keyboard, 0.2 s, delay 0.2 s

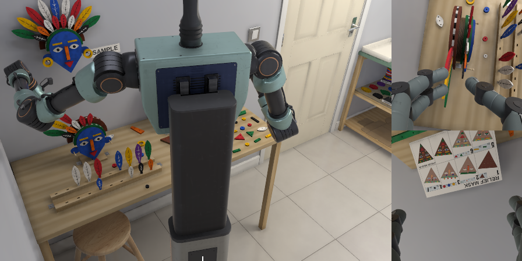R 126 753 1524, -35 60 72, -93 -12 -35, 126, tips 0 -75 146, 12 74 147, -12 74 147. L -607 868 1348, 32 91 26, 59 3 -81, 21, tips 0 20 145, 12 -19 147, -12 -19 146. Base. Camera 1979, 1 58 81, 100 -1 0

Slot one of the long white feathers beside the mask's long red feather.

L> d19 f29 s28 k4 e1 j4
